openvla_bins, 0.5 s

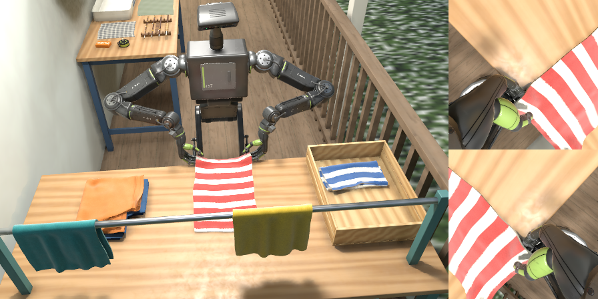R -118 40 1902, 89 41 22, -46 82 33, 24, tips 15 27 124, 21 67 125, 4 66 125, -13 67 122, -27 69 110. L 109 26 1909, -84 51 18, -54 -76 -37, 24, tips 15 -27 124, 21 -66 125, 4 -66 126, -12 -67 122, -27 -69 109. Base. Camera 2119, -3 -75 -66

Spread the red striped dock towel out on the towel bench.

104 128 127 128 128 128 64 128 128 128 128 128 128 128 128 128 128 128 128 128 128 128 152 125 128 128 128 128 66 128 128 128 128 128 128 128 128 128 128 128 128 128 128 128 128 128 128
